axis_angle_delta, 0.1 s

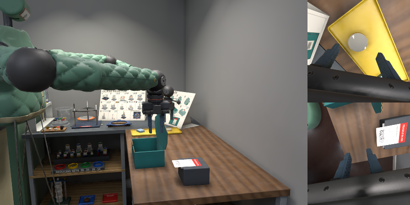R 781 -230 225, 0 0 -100, 99 16 0, 36. L 865 559 91, 0 0 -100, -59 -80 0, 85. Base. Camera 790 -1261 503, -2 99 -15, 100 1 -2

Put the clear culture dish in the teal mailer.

right position: 0.0 0.0 0.0
left position: 0.1 0.4 -3.4
base: 0.0 0.0 0.0
